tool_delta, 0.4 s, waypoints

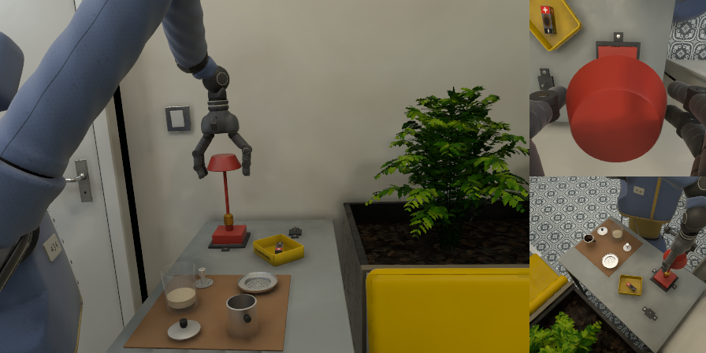R -135 231 1157, 0 100 1, -99 0 15, 110, tips 0 -67 177, 15 66 178, -15 65 178. Base. Camera 1279, -1 22 98, 100 6 0

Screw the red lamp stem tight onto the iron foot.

R500500489500500404501i500500500m500501500 B500500500
